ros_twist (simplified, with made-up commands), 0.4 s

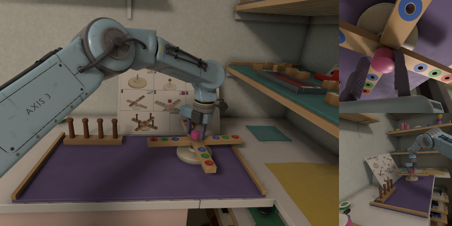R 543 -463 89, 1 -1 -100, -72 -69 0, 42. Camera -78 -294 418, 92 -9 -38, -8 -100 5

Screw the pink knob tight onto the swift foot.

twist: {linear: {x: 0.015, y: -0.012, z: 0.003}, angular: {x: 0.00, y: -0.01, z: 0.96}}
gripper: {position: 0.042}
